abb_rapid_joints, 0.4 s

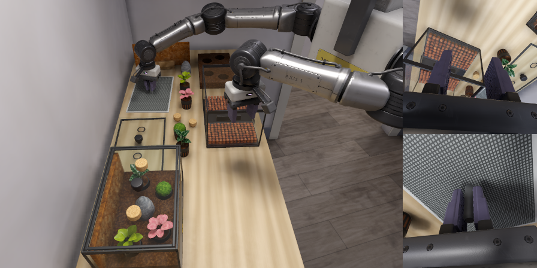R joints 86 49 -105 48 101 -75 -44, 624 -532 39, 0 0 -100, 68 -74 0, 13. L joints 105 16 -96 81 105 -90 -40, 566 30 246, 0 0 -100, 97 -25 0, 48. Torso joints 240. Base. Camera 976 468 739, -38 -61 -70, -85 53 0
T_ROB_R: MoveAbsJ [86.1,48.5,-105.3,48.3,100.5,-74.7,-43.9], vmax, fine, tool0;
T_ROB_R: g_MoveTo 12.9;
T_ROB_L: MoveAbsJ [104.8,16.2,-96.1,80.9,104.5,-90.5,-40.3], vmax, fine, tool0;
T_ROB_L: g_MoveTo 47.8;
Set_torso [240.3];
Set_base [0.0,0.0,0.0];

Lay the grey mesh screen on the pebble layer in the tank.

T_ROB_R: MoveAbsJ [90.3,49.9,-105.4,50.7,100.0,-78.3,-42.8], vmax, fine, tool0;
T_ROB_R: g_MoveTo 0.0;
T_ROB_L: MoveAbsJ [104.8,16.2,-96.1,80.9,104.5,-90.4,-40.3], vmax, fine, tool0;
Set_torso [241.2];
Set_base [0.0,0.1,0.0];
